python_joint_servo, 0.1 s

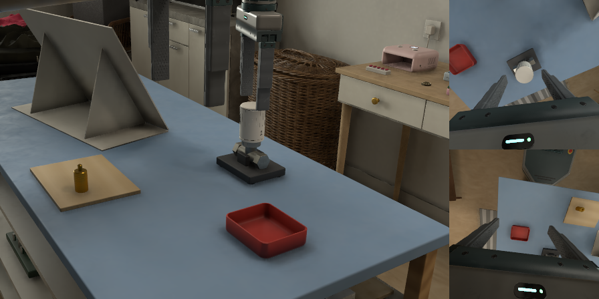R joints 100 45 -83 124 104 -98 80, 484 -198 274, 0 0 -100, 0 100 0, 128. L joints 90 5 -90 50 -91 90 -153, 766 26 160, 0 0 -100, 31 95 0, 90. Torso joints 745. Camera 138 -801 457, 52 77 -37, 83 -55 3
right.servo_j([1.750, 0.784, -1.449, 2.160, 1.814, -1.704, 1.400])
right.gripper.move(0.128)
left.servo_j([1.571, 0.084, -1.563, 0.873, -1.580, 1.574, -2.671])
left.gripper.move(0.090)
torso.move(0.745)

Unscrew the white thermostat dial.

left.servo_j([1.554, 0.082, -1.569, 0.869, -1.588, 1.559, -2.673])
left.gripper.move(0.075)
